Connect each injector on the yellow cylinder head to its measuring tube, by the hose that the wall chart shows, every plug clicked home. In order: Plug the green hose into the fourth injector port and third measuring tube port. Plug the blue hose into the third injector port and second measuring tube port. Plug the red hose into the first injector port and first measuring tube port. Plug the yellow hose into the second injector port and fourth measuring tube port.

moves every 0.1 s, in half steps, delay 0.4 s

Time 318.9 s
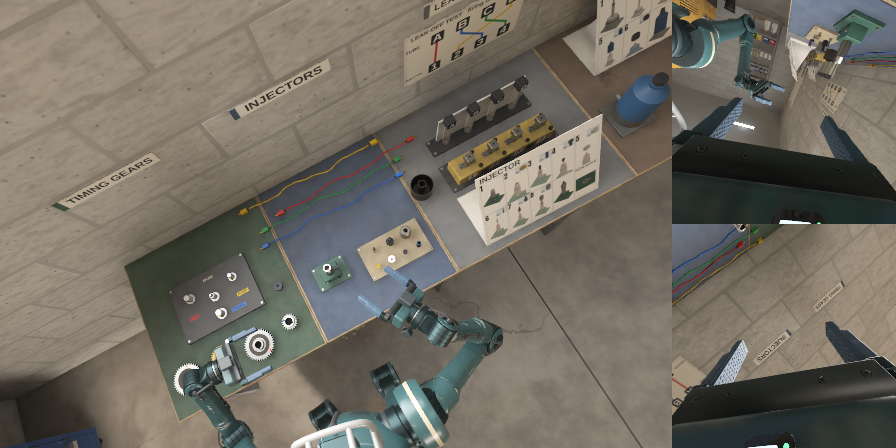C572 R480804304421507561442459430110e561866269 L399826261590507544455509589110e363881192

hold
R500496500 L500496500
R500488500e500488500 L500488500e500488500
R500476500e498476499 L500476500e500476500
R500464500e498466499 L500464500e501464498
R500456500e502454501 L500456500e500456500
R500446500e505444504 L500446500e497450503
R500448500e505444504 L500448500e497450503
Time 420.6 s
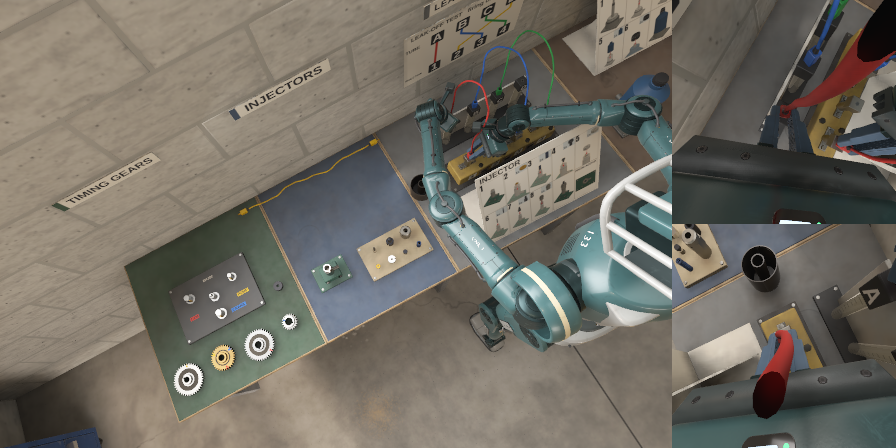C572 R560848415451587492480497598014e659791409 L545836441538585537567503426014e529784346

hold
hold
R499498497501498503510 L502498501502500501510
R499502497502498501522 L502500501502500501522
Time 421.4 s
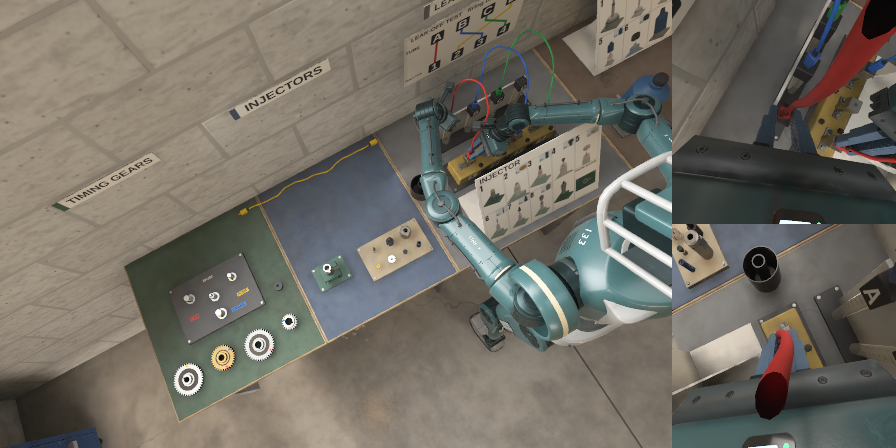C572 R559847415451586491479498598019e659791409 L545836441539584537567502426024e528784345

R514478503 L491478491
R528452506 L481452481
R540428510 L470424471e455460474
R543414509 L468406467
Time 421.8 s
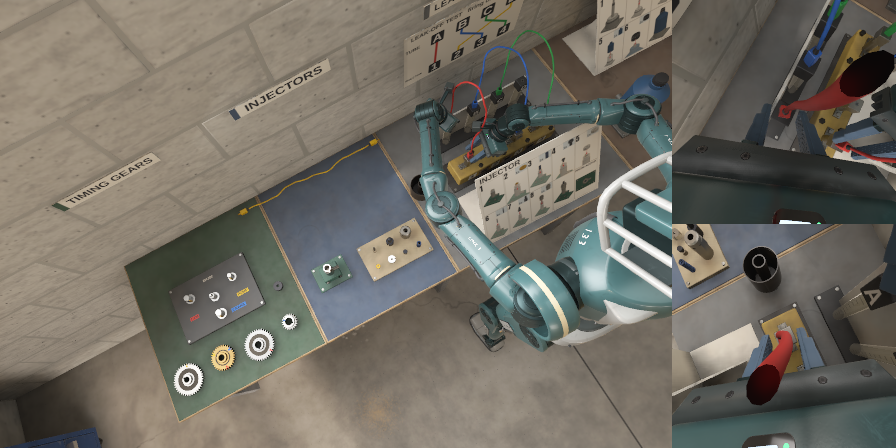C572 R560848415451587491479498598036e659791409 L545836441539584537567502426036e528784345

R540400510 L469392470
R535394507e528444511 L474390472
R526390507501500498500 L480390469499500497500
R522392505 L489400458
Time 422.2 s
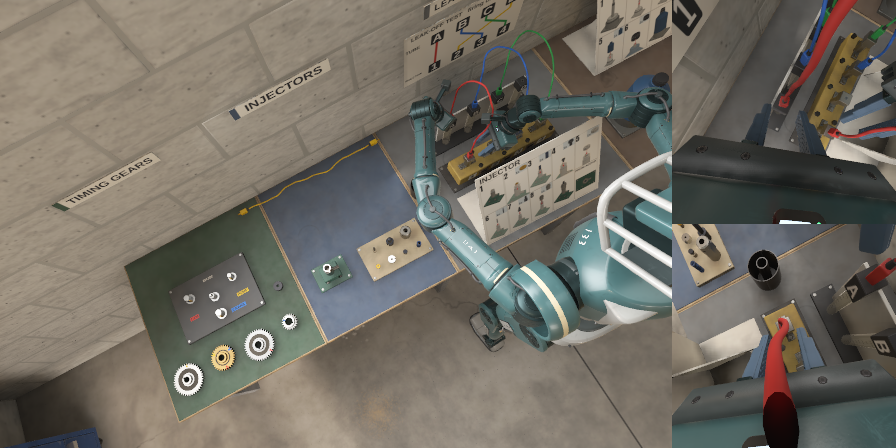C572 R566836416451587491480498598036e665787411 L540825436538585537567502426036e522780341

R530400503 L497432428498496499500e450472437
R546412499500502500500 L508470400500494500500e433492405
R567434497500506500500 L515494383500492500500e433504387
R589456495500506500500 L518500378498492499500e445510391
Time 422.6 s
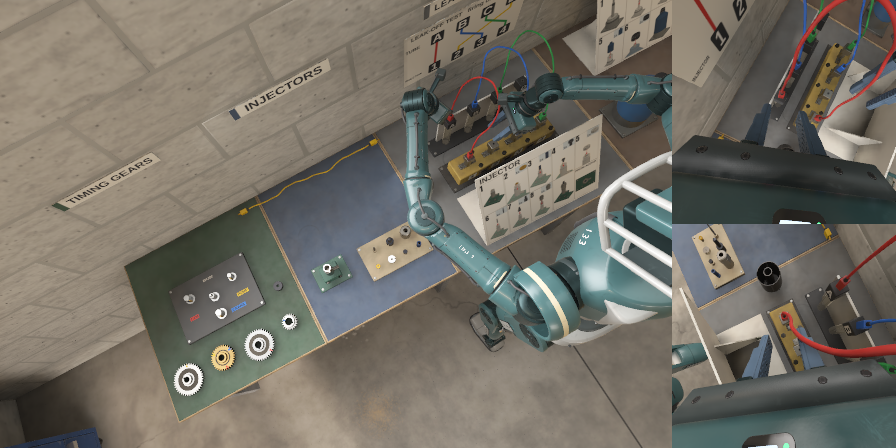C572 R572814417451587491480498598036e672776413 L535802430539584537567502426036e515770336

R603476494500506500500 L519498383498494499500e458504396
R608492492500508500500 L519500383498494499500e468500394
R608504492498508499500e607510469 L516504384498492499500
R601502493498508499500 L516500393499494497500
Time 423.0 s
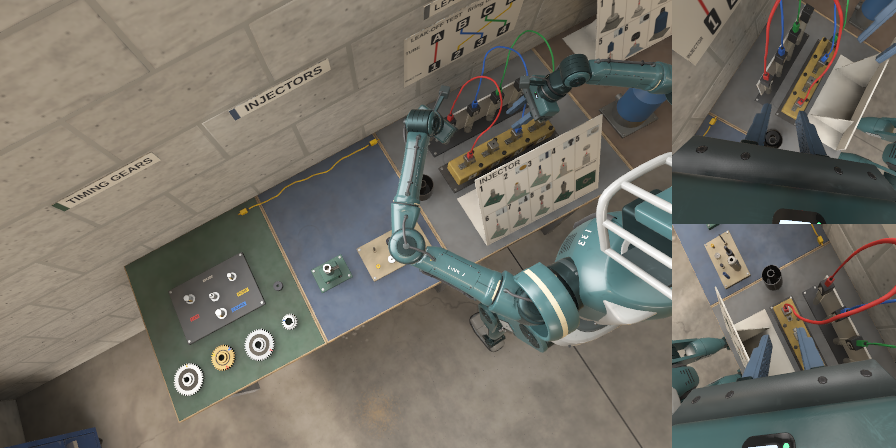C572 R583797417450587493482498598036e680769413 L536795409537584539571502429036e503767318

R585500493498506499500 L513500412499496497500
R562504494498504499500 L512504436498496499500
R532500499 L506502467
R511500501 L501502489
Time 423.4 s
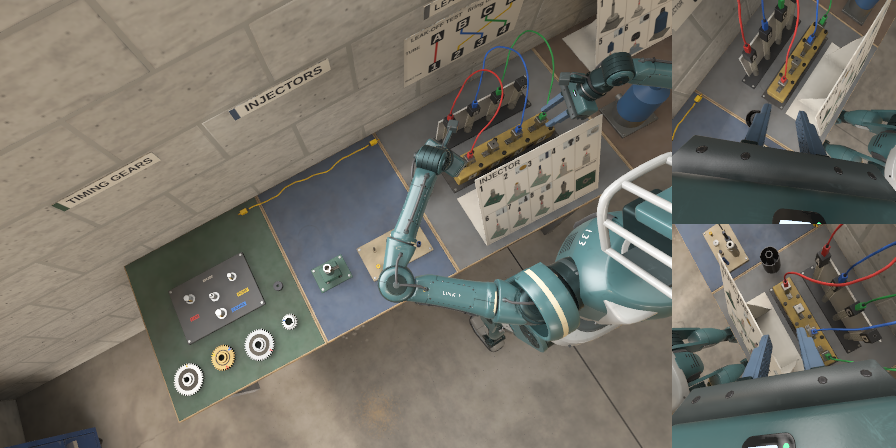C572 R606795415450586496488498599036e701769408 L539794385534584541575502433036e496767296

hold
hold
hold
hold
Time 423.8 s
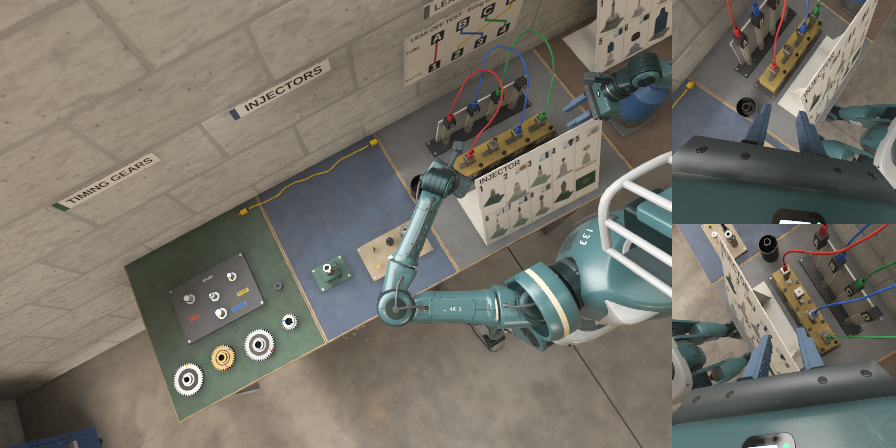C572 R617795413450586496490498600036e714769402 L541794374534584542576502435036e494767283

B500501500
B499505502
B498510504
B497515506
B496520507
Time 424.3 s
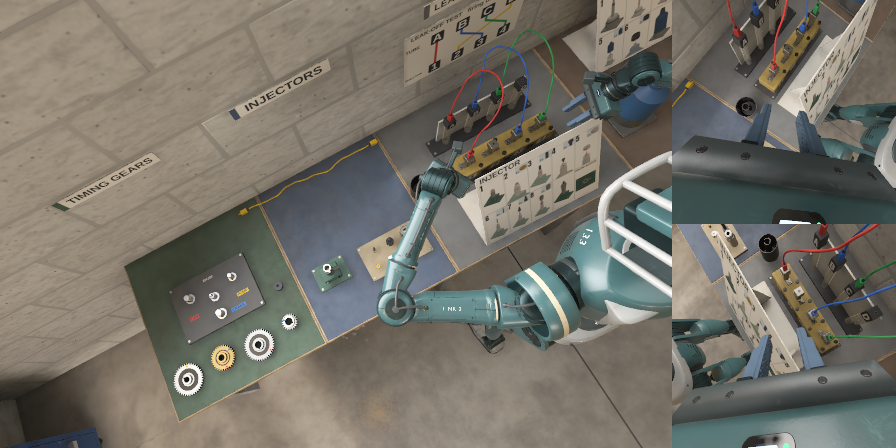C572 R617795414450586496490499599036e714769402 L541794374534584542576501435036e494767283

B495525509
B494528510
B493531511
B492534512
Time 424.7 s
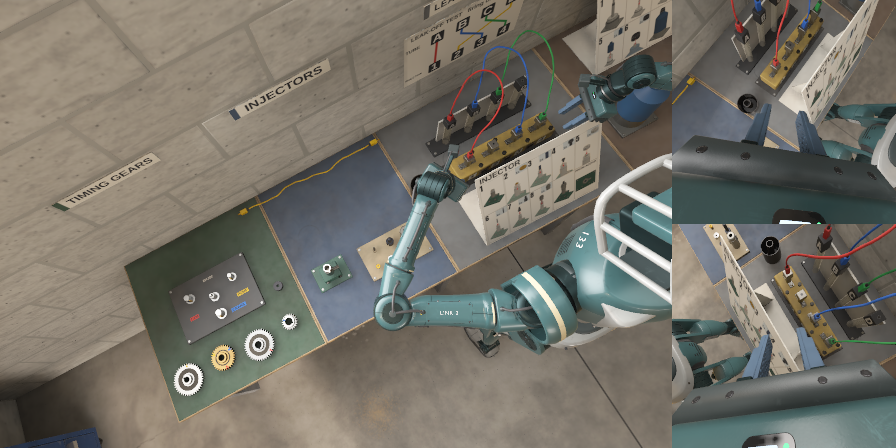C572 R613795411450586496489499599036e710769400 L537794371534584542577501436036e492767279

B492537513
B492538514
B492538514
B491538514
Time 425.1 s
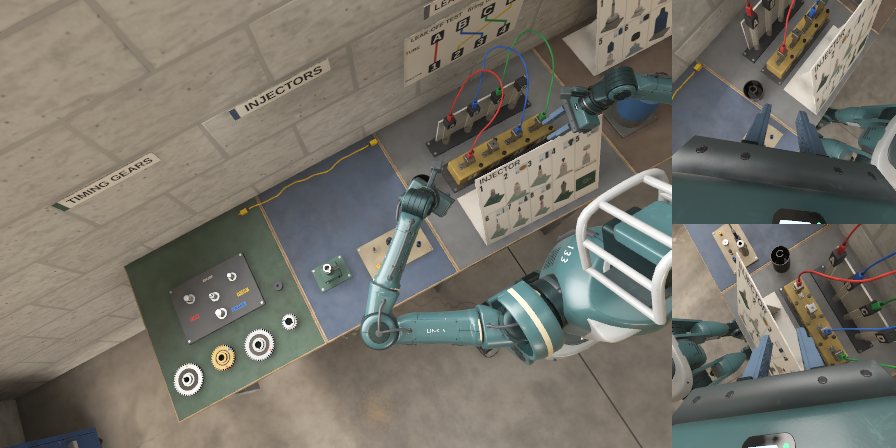C572 R601795404450586494486499599036e698769395 L526794361532584543578501438036e483767268

B491537514
R501500498 B492535513
B493533512
B494530511
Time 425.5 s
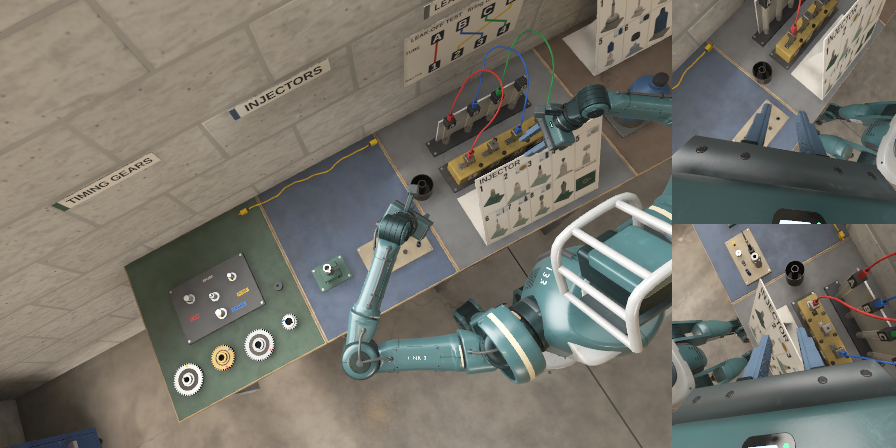C572 R584795392450587492482499598036e682769388 L512794346531584544581501441036e472767252

B495526510
B495523508
B496518506
B497513505
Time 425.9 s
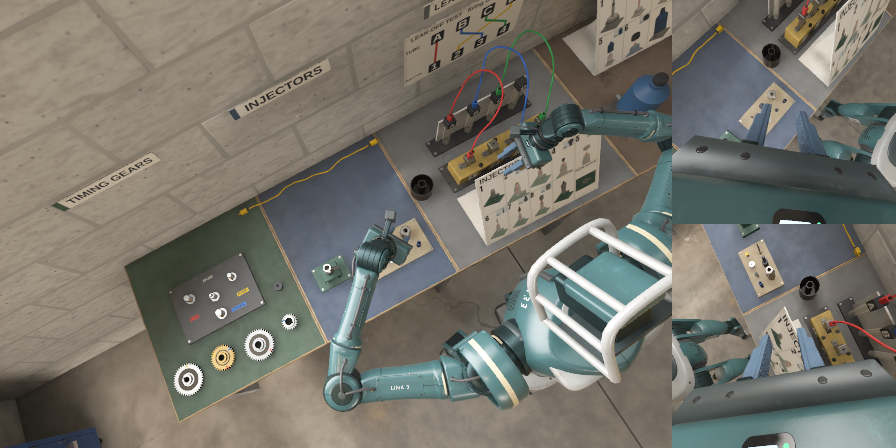C572 R569795380451587490479499598036e667769379 L498794331529584545583501444036e463767236

B499507503
B500503501
B502503501
B504507503
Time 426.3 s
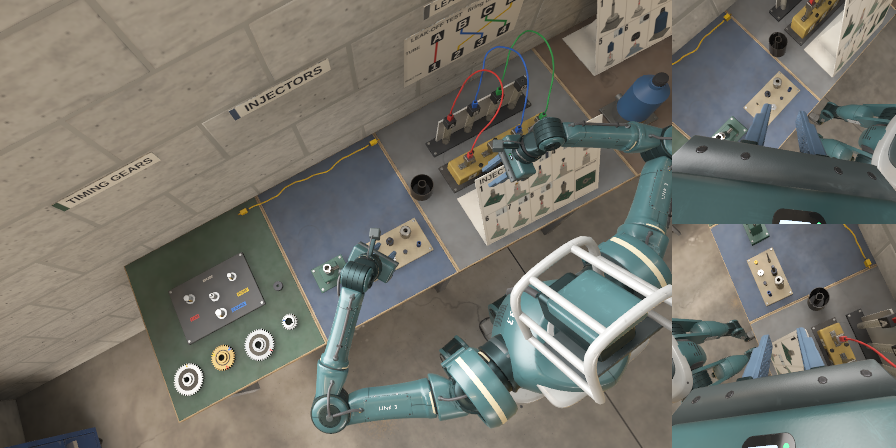C572 R559795372451587489476499597036e657769374 L490794322528584546584501446036e456767225

B507512505
B510517507
B513521508
B516526510
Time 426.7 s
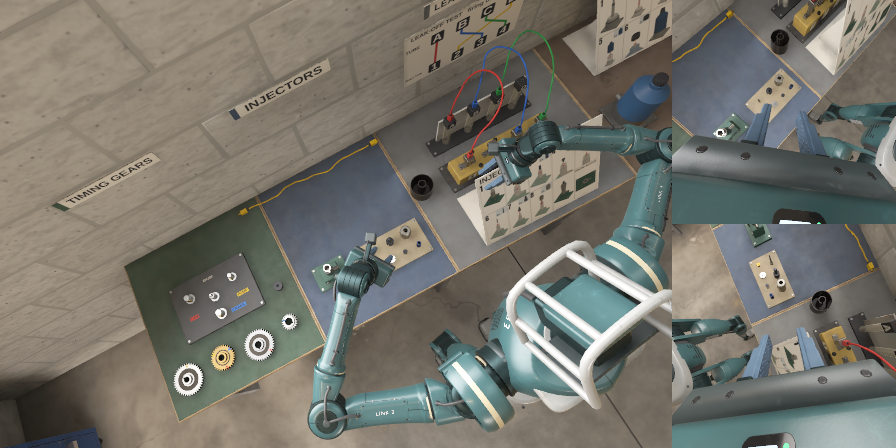C572 R557795371451586489476499597036e655769373 L488794320528584546585501447036e455767223

B518529511
B520532513
B521534514
B522536514
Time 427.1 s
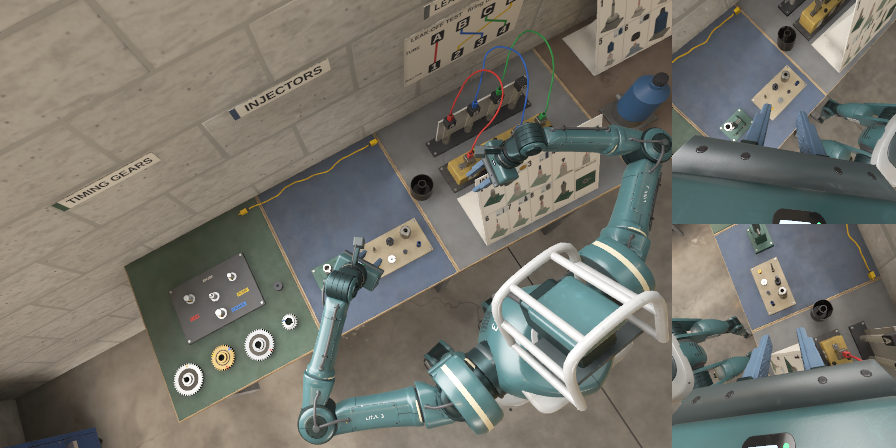C572 R548795369451586488474499597036e645769374 L479794318527584547586501449036e448767220

B523538515
B524539515
B525540516
B525540516
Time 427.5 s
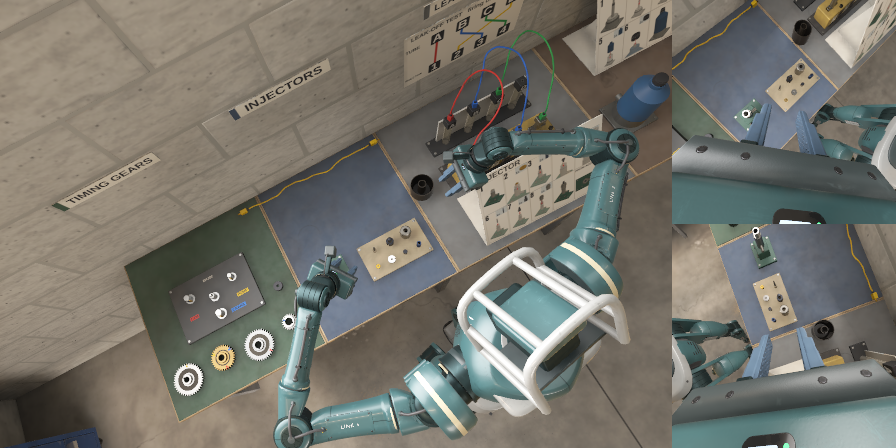C572 R528795367452586486470499596036e626769375 L462794313525584547588501452036e434767214

B524539516
B523537515
B522535514
B520533513
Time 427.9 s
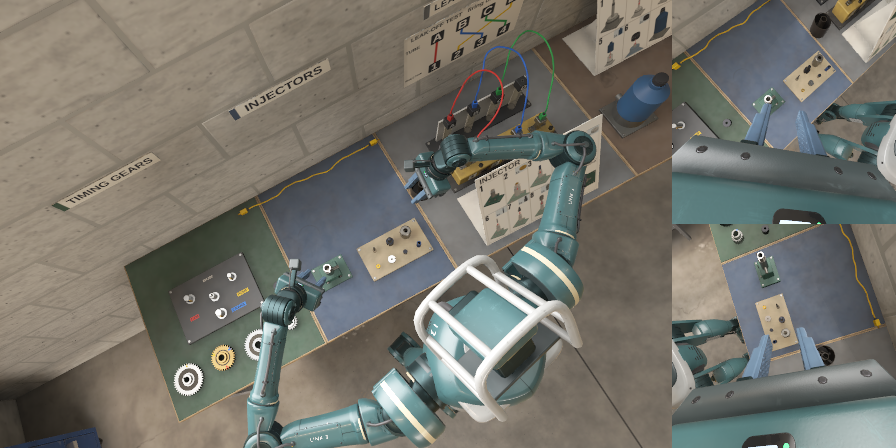C572 R505795363452586484466499594036e602769375 L440794305523584549590501456036e417767206

B519531512
B517527511
B515524509
B512519507
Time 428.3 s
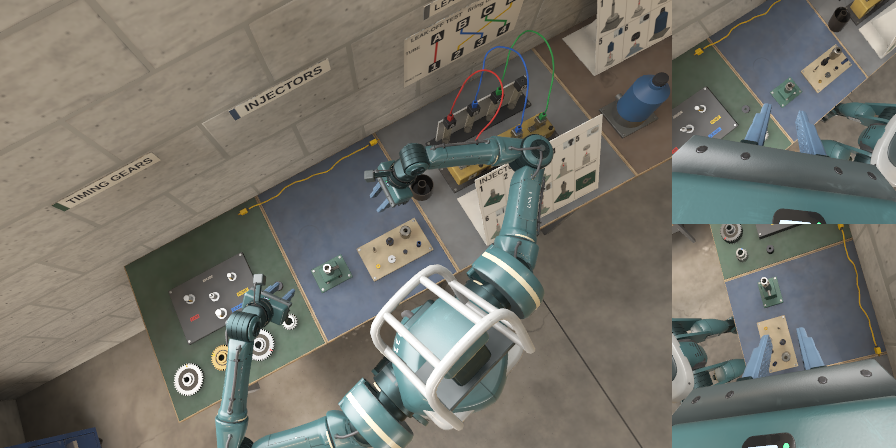C572 R481795357453587482462499592036e578769374 L420794297521584550591501460036e401767197

B509515506
B506511505
B504506502
hold
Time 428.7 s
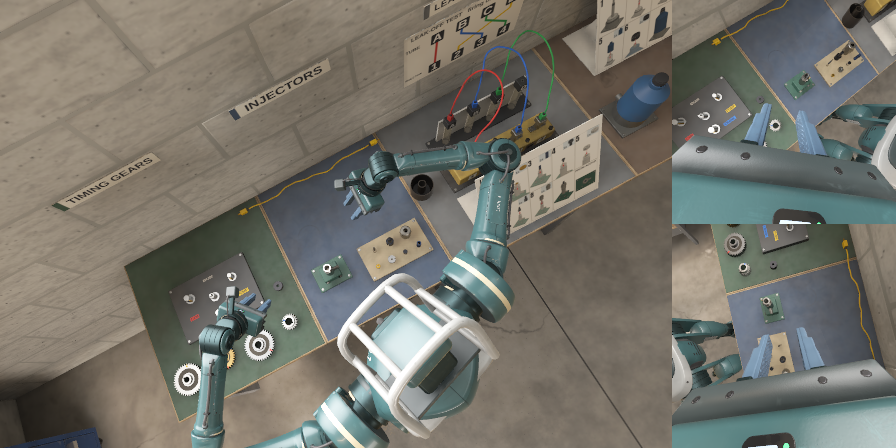C572 R464795353454587481459499591036e560769372 L405795291519584550593501463036e389767190

hold
hold
hold
hold
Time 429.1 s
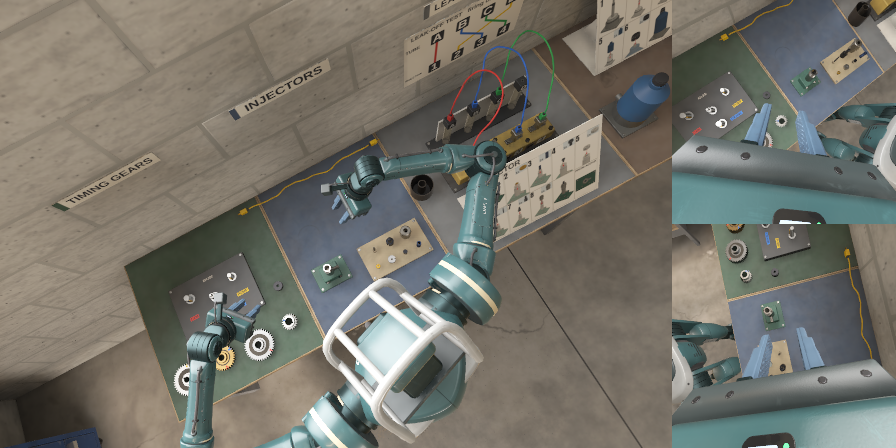C572 R457795351454587480458499591036e553769372 L398794288519584550593501464036e385767187

hold
hold
R492506527507500496500 L487502518495506510500
R482512555516498494500 L470504538491514519500
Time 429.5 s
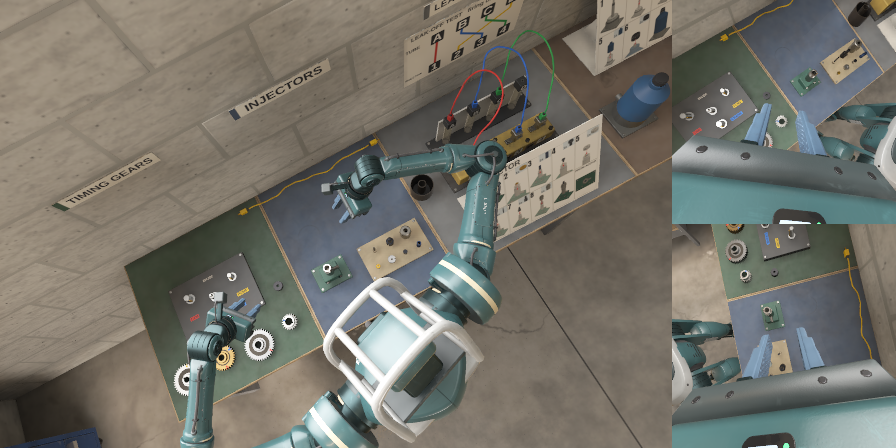C572 R458795351454586480458499591036e553769372 L399794288518584550593501464036e385767187

R476520583523498490500 L455508561485522531500
R475524600527498486500 L448508570482526536500
R480526608532496481500 L448508570480528540500
R486528614533496477500 L451508567477530540500e499468605
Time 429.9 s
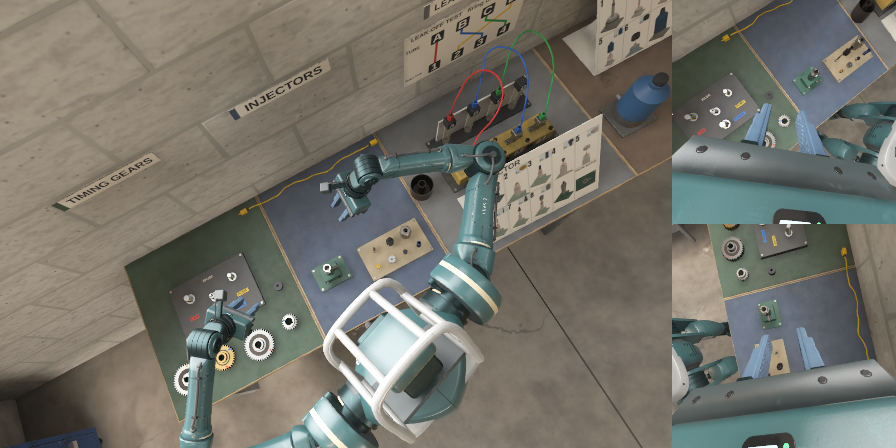C572 R457796354455588483458496591036e552769372 L397795290516586548592505461036e384767189

R493532613535494473500 L457510562477528540500
R501534613538494470500e456484500 L459510559476528542500
R511532607537492469500 L464512555477528540500
R519532603534492466500 L468512554477526540500
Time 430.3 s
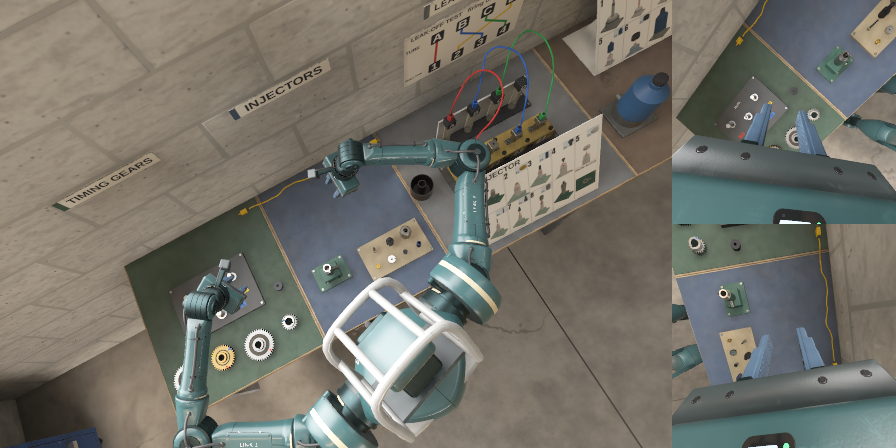C572 R453801375467594500454484587036e544768373 L387797305501594535579520443036e381763209

R525534597533492464500 L471514551474526540500
R527536594531490463500 L472516553474526540500
R532536588531490463500 L475516550474524540500
R535536582530490462500 L480518549474524540500
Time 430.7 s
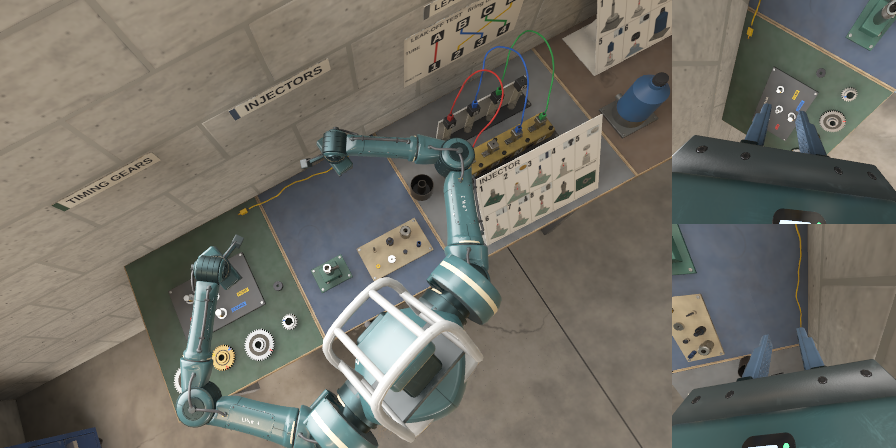C572 R454808398488597522445475580036e534766373 L379799317479596521558529424036e383758229

R535536576528490460500 L484518547474524540500
R537538572526492460500 L487520548473524541500e543498570
R536538568526492460500 L491520549473522541500e547504568
R536536562526492460500 L497518549476520542500e550508566
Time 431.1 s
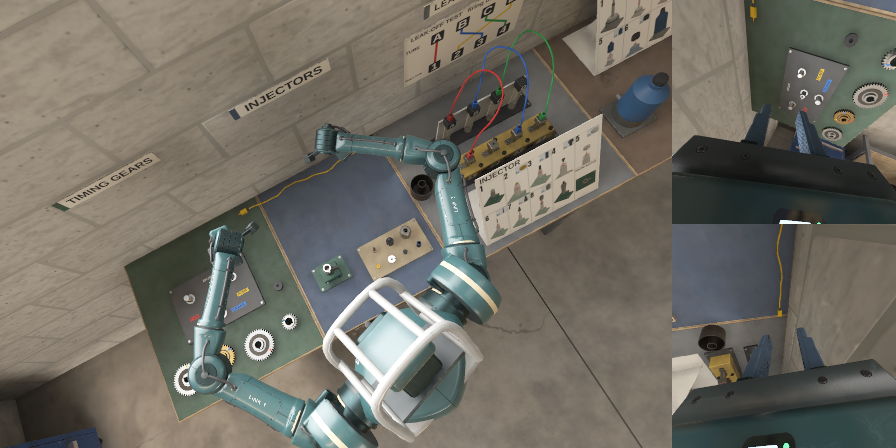C572 R461816417511590542433476570036e527767373 L374802328455589509535527410036e389756245

R533534556523492460500 L501520548476518542500
R531532551520494463500 L504518545477518540500
R523526539517496471500 L507514537480514532500
R517518528512496478500 L506510527486510524500
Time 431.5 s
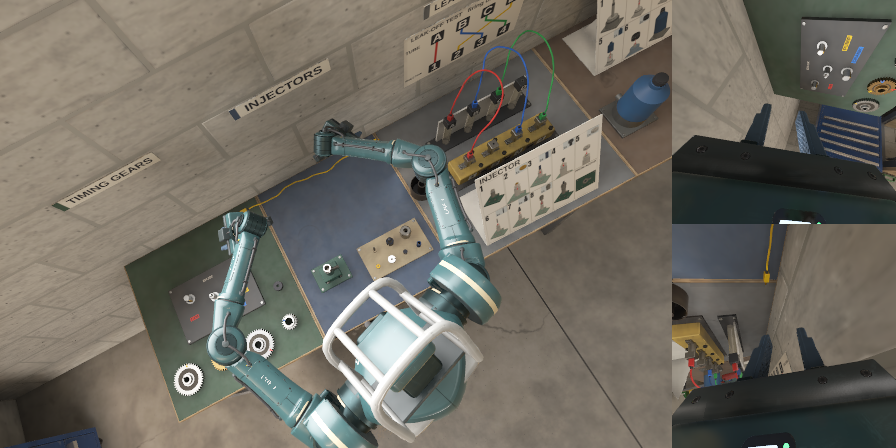C572 R469823431533574558423486562036e520769372 L372806338432573503512516402036e398756260

R508508514508498488500 L504504516494506514500
hold
hold
L499500499500500500500
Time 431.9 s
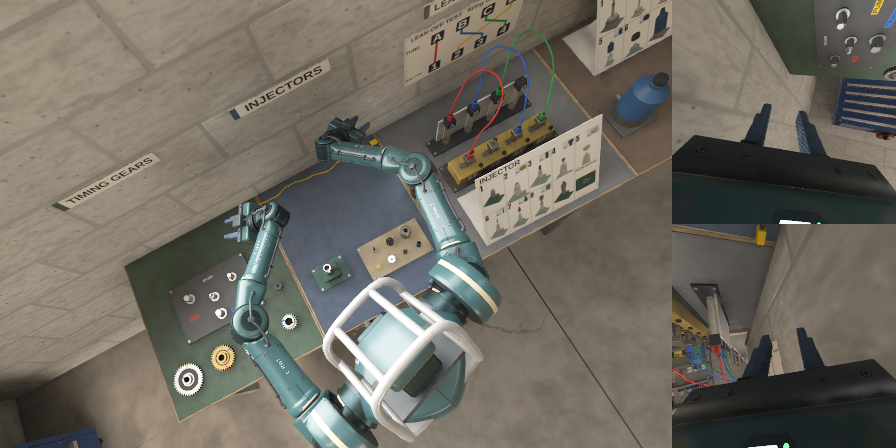C572 R475830441547556568419498558036e512775369 L373810347415553502498502400036e409760272

R500502500
R500508500e500502500 L500506500e501506501
R500520500e500514500 L500518500e501518501
R500532500e500530500 L500532500e500532500
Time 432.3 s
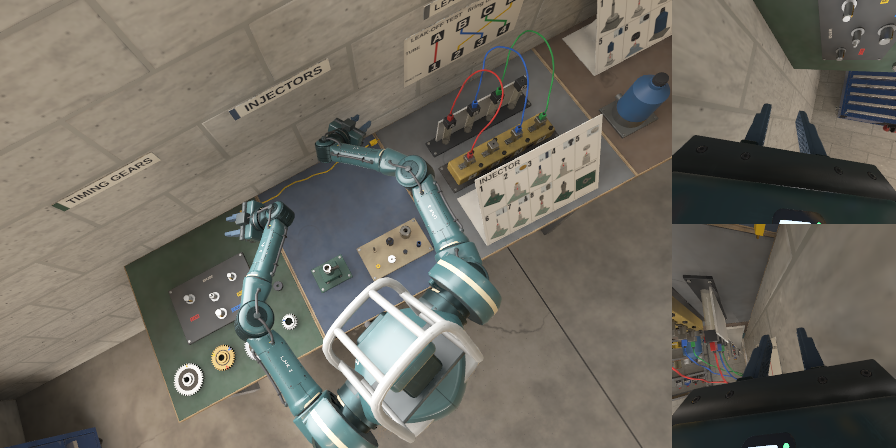C572 R476830442549553569418500558036e510777368 L373810348413550503496500400036e411762274

R500544500e500544500 L500544500e500544500
R500554500e499552499 L500556500e500552500
R500558500e499554499 L500560500e501554501
R500554500e499550499 L500554500e501552501
